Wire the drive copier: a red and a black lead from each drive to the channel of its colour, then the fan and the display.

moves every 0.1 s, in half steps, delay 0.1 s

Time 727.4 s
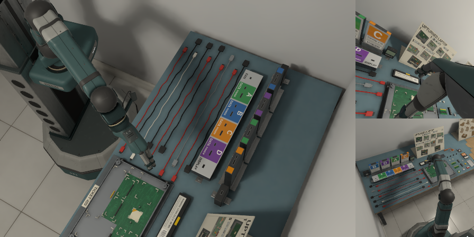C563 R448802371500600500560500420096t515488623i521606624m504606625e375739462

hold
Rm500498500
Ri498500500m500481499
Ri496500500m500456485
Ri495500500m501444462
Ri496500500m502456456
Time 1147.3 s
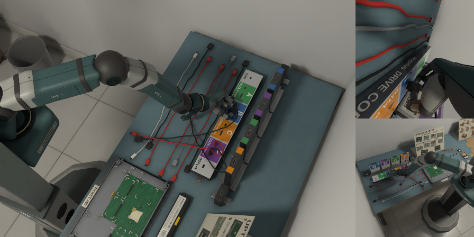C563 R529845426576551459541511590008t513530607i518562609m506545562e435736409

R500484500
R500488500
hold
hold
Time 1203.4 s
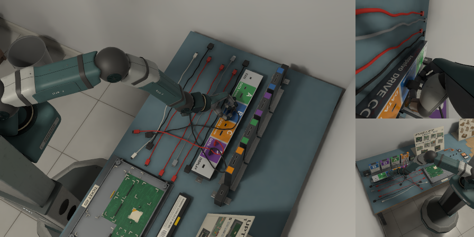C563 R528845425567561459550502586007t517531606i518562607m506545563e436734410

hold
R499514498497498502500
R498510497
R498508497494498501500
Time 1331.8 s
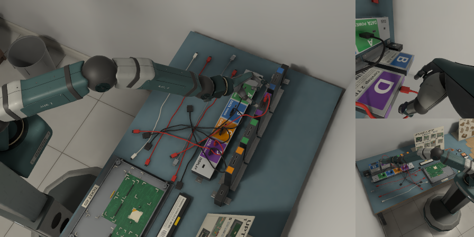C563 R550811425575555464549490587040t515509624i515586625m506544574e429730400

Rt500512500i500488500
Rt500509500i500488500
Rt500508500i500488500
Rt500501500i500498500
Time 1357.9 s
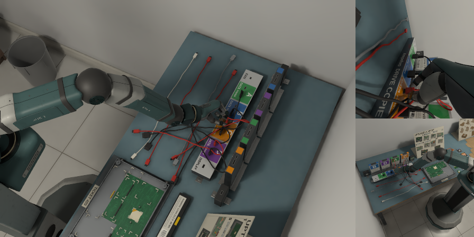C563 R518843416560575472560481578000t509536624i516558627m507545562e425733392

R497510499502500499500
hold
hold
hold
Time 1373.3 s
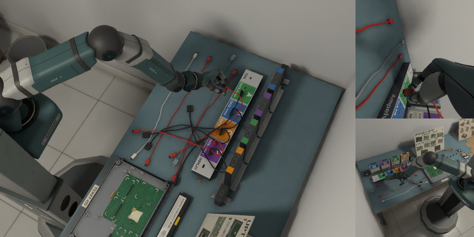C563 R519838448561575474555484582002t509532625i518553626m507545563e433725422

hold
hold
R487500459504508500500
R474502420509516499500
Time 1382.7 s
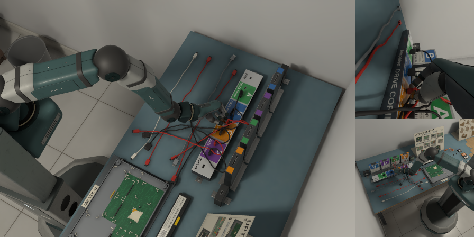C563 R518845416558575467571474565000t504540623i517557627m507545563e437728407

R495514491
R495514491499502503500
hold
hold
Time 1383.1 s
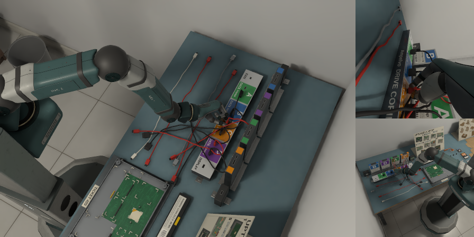C563 R518845416558575467571474565000t503541622i517558627m507545563e437729407

hold
hold
hold
hold
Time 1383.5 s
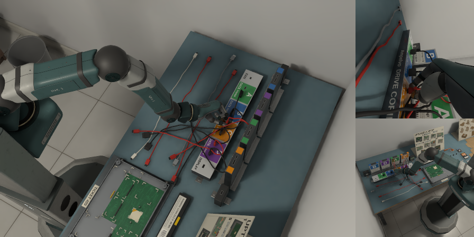C563 R518845416558575467571474565000t503541622i517558627m507545563e437729407

hold
hold
hold
hold
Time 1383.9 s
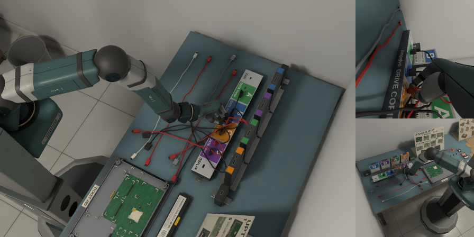C563 R518845416558575467571474565000t503541622i517558627m507545563e437729407

hold
hold
hold
hold
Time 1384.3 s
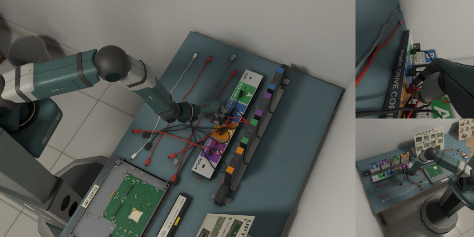C563 R518845416558575467571474565000t503541622i517558627m507545563e437729407

hold
hold
hold
R498510492t514526490i505465484
R499508494499500503500t514523492i505467486
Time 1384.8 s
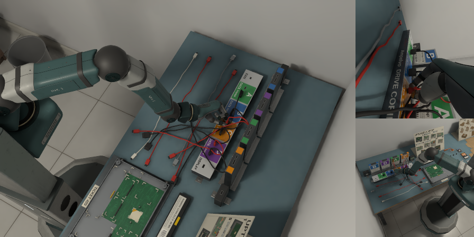C563 R518845416558575467571474565000t503541622i517558627m507545563e437728407

R500506496t514521493i504470487
R499504498498500504500t514520493i504471488
Rt514519494i504473489
Rt513519494i503474490
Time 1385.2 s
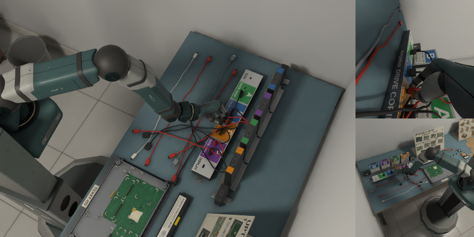C563 R518845416557575467571475566000t503540623i517558627m507545563e437728407

hold
Rt513518494i504475490
R500506496t512517495i502476491
R498504497498500501500t512515496i502478492
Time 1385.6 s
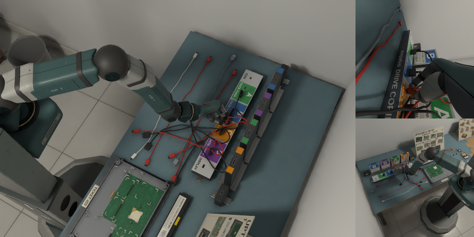C563 R518845416557575467571475566000t504539623i516558627m507545563e437728407

R499502498t512514497i503480493
R500502500497498502500t512513497i502481494
Rt511513497i501482494
R500502500t511512497
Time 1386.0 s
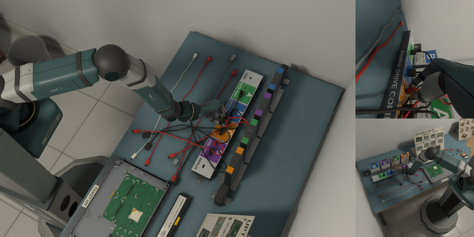C563 R518844416557575466571477567000t505538624i517557627m507545563e437727407

Ri501483494
Rt511513497i503484495
hold
hold
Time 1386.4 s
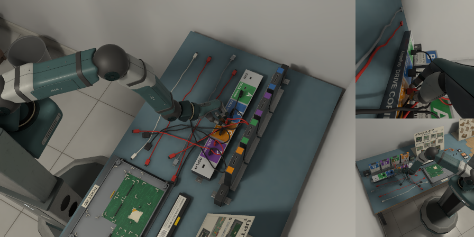C563 R518844416557575466571477567000t506536624i517556627m507545563e437727407

hold
R500500500t510512498i501487496m500500501
Rt510504499i500495498m500499505
R500500500t509497500i499504499m500498508
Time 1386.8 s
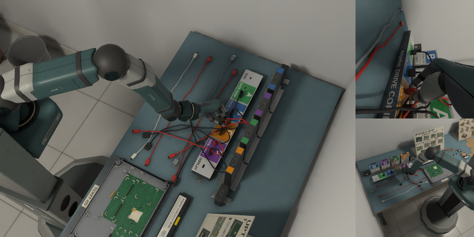C563 R518844416557575466571477567000t506535625i517556627m507544564e437727407

R500500500498500501500t509494500i498509499m499500507
R500498500494496501500t508495499i498508498m499500506
R500498500488494500500t506496499i498507498m500500502
R502498499486492499500t504497499i499502499m500500502
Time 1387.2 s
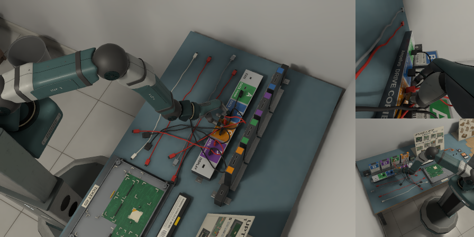C563 R518844416557574464569480570009t515530624i515564625m506544572e437726408

R502498499484490500500m500500502
R500496500484490500500t502498500i500499501
R500496500484490500500t501499501
R502496499484492500500t498500501
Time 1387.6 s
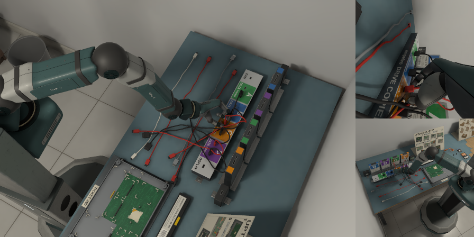C563 R518843416560569460564489576011t518528624i515565625m506543574e437725408

R502498499486492499500t498501501
Rt498502500
R500498500497498499500
Rt499501500
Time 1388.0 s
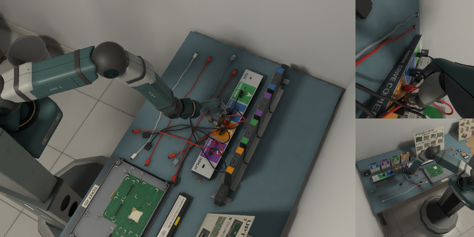C563 R519842416562566458561494579010t516529624i515564626m506543574e436725408

R500500500
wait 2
R499500503497498499500
R498502504496496500500
R496502505493496500500
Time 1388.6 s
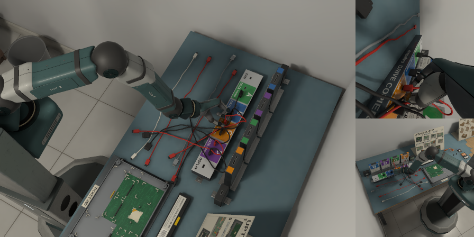C563 R519842416562566457560495580009t515529624i515564626m506543574e436725408

R498502504493496500500
hold
R498502501
R498500501500500500500t500505500i501495500
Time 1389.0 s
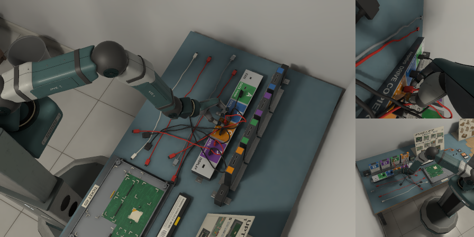C563 R518843417563564457558498581009t515530624i515564626m506543574e436725409

hold
R500500500t500505500i501494500
Rt500505500i500494500
Rt500504499i500495499
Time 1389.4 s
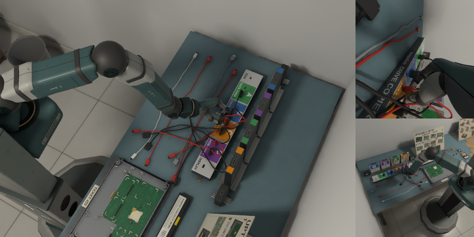C563 R518843417563564457558498582003t515533625i516560626m506544574e436725409

Rt501512496i502487496m500500498
Rt502520493i504480492m500500497
Rt502521493i504479492
Rm500500497
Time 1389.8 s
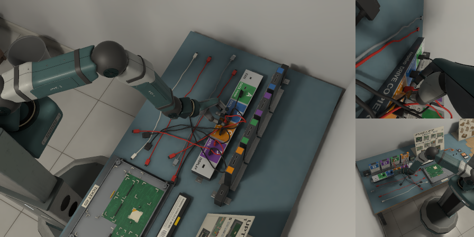C563 R518843417563564457558498582001t515535624i517558626m506544572e436725409

Rm500500497
Rm500500497
Rm500500497
hold
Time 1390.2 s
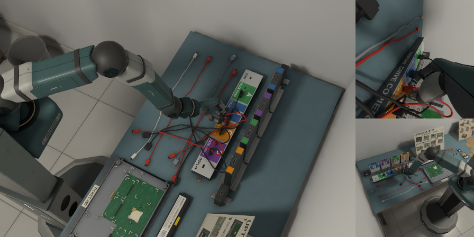C563 R518843417563564457558498581000t515537624i521559627m506544568e436725409

Rm500500497
hold
Rm500500497
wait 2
R499500498503502498500i498480492m500501499
R500500496508504498500
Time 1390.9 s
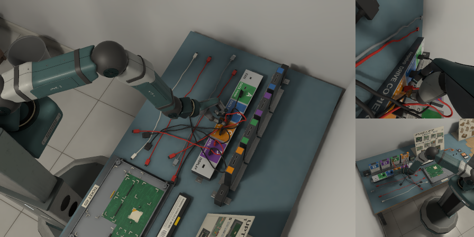C563 R518842417563564457558497581000t515537624i521559627m506544564e436725409

R500500496508506498500
R501498495506504499500t503518494m500501499
R501500495506504499500
R501500495506504499500t503517494i504481493
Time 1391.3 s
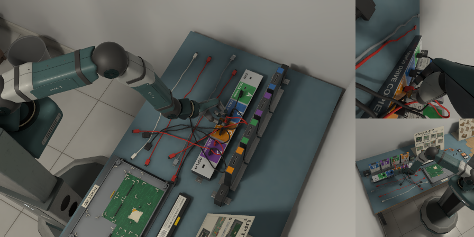C563 R518843416563566458561492579001t514536625i515559626m506545563e437726408

R500500496504504500500
R500502496
hold
R498504497500500500500
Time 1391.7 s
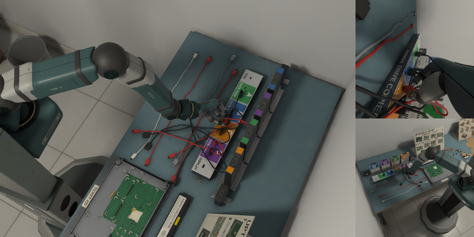C563 R518842416562566459562490578001t515536624i519559627m506545562e437726408

hold
hold
Rt502519493i500479491
R498504497i501478491
R497504495
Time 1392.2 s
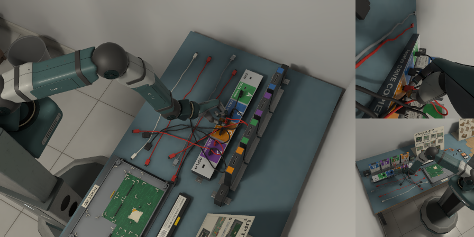C563 R518843415562566459562489577001t514536624i515559626m506545562e437726408

hold
R497506495
R496508493
R496508493
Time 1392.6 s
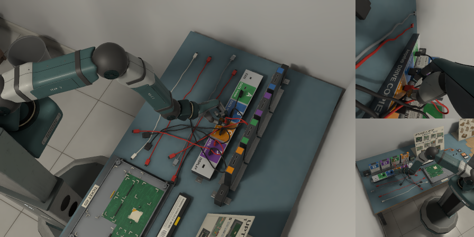C563 R518843415563566459562489577000t514538624i523559627m506545562e437726408

R497510495
R497508495499500503500
hold
hold
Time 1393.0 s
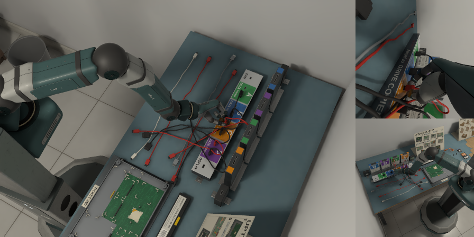C563 R518843415563566459563489577000t513539624i523560627m506545562e437726408

R498506497493496504500
R499506498488494507500
R499506498485492509500
R499506498483490510500
